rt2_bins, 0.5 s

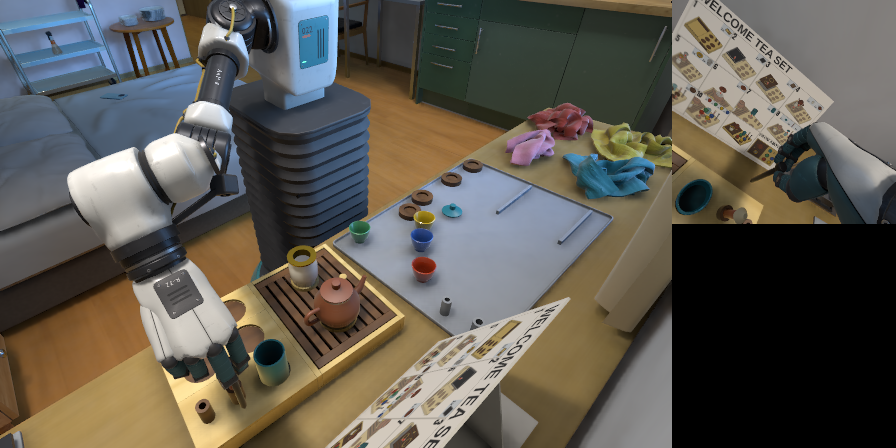R 618 -529 226, 0 0 -100, 100 2 0, 6, tips 15 37 123, 24 60 125, 6 57 124, -10 43 56, -22 42 51. Base. Camera 901 -565 631, -62 46 -63, 62 78 -4

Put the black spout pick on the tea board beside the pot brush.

0 85 98 113 127 129 107 255 128 128 128 128 128 128 128 128 128 128 128 128 128 128 128 128 128 128
